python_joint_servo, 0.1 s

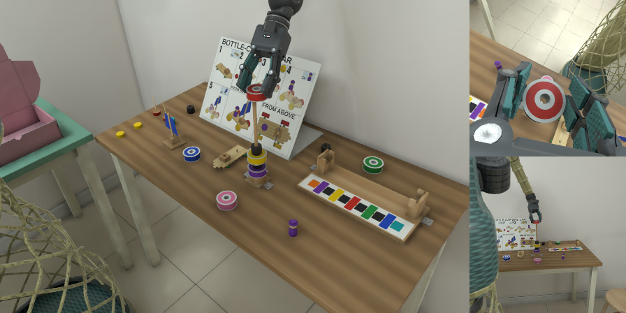R joints 122 7 -28 94 0 -72 -28, 563 -524 301, -72 0 -70, 0 100 0, 54. Torso joints 801. Camera -153 -947 721, 65 46 -61, 53 -85 -7
arm.servo_j([2.134, 0.120, -0.487, 1.644, -0.004, -1.257, -0.497])
arm.gripper.move(0.054)
torso.move(0.801)

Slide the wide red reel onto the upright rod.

arm.servo_j([2.144, 0.121, -0.491, 1.678, -0.010, -1.232, -0.500])
arm.gripper.move(0.051)
